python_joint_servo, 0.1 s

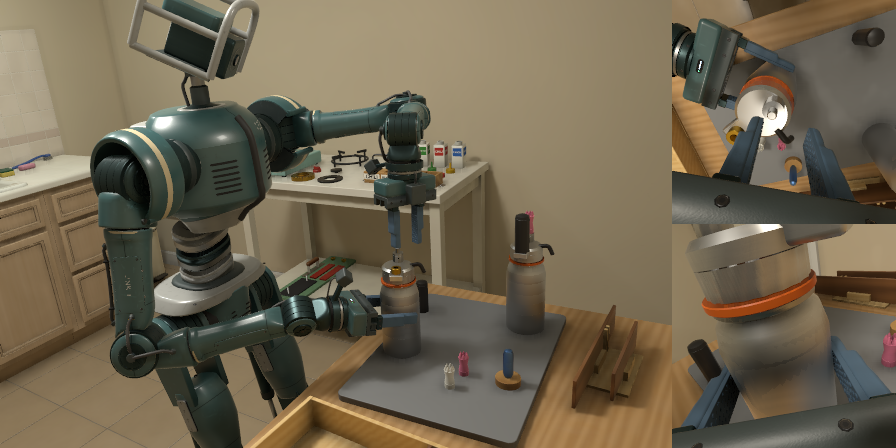R joints 2 16 -36 107 -138 20 -28, 450 34 104, 66 74 -16, 75 -66 0, 74. L joints 95 25 -89 96 -84 90 -140, 457 55 245, 0 -6 -100, 50 86 -5, 38. Torso joints 476. Base. Camera 909 -864 631, -52 79 -32, 85 53 -9
right.servo_j([0.038, 0.281, -0.627, 1.865, -2.400, 0.355, -0.492])
right.gripper.move(0.074)
left.servo_j([1.652, 0.441, -1.545, 1.667, -1.472, 1.567, -2.435])
left.gripper.move(0.038)
torso.move(0.476)
base.move(0.000, 0.000, 0.000)

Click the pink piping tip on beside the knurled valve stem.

right.servo_j([0.033, 0.273, -0.616, 1.878, -2.413, 0.378, -0.484])
right.gripper.move(0.066)
left.servo_j([1.642, 0.493, -1.532, 1.616, -1.448, 1.496, -2.189])
torso.move(0.473)
